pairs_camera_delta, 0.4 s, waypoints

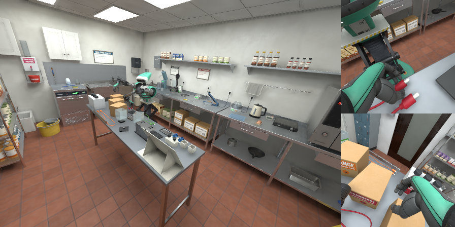R -920 -381 2121, 9 96 25, -62 25 -74, 31, tips 15 24 125, 24 70 126, 6 70 125, -10 40 66, -21 39 60. L -675 -99 2163, 3 100 4, -71 5 -70, 26, tips 15 -26 125, 23 -68 126, 6 -66 124, -10 -39 64, -22 -40 58. Base. Camera 1679, 9 -92 -38

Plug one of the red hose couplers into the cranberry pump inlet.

R: position x=+0 y=+0 z=+0 grip=+1 middle middle_x=+0 middle_y=-1 middle_z=+0 ring ring_x=+0 ring_y=+0 ring_z=+0 little little_x=+0 little_y=+0 little_z=+0 | L: position x=+0 y=+3 z=+2 grip=-7 thumb thumb_x=+0 thumb_y=-5 thumb_z=+0 index index_x=+0 index_y=+6 index_z=+0 middle middle_x=+0 middle_y=+2 middle_z=+2 ring ring_x=+0 ring_y=+0 ring_z=+1 little little_x=+1 little_y=+0 little_z=+1 | base forward=+0 left=+0 turn_left=+0.0
